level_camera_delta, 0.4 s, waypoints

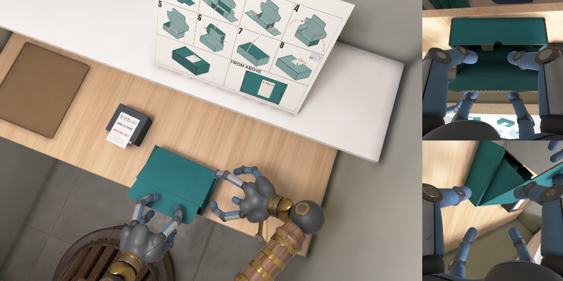R 46 973 70, -66 69 30, -49 -69 53, 109, tips 0 -65 179, 64 0 179, 0 64 179, -63 0 179. L -151 969 -2, 31 69 66, -84 52 -14, 81, tips 0 50 179, 51 0 179, 0 -50 178, -51 0 179. Base. Camera 1134, 0 97 22, 100 0 0

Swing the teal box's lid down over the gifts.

R470490580501499499511t500495500i506500500m501506500r494500500 L490570480500500500501i500500500m500500501r500500499 B500500500
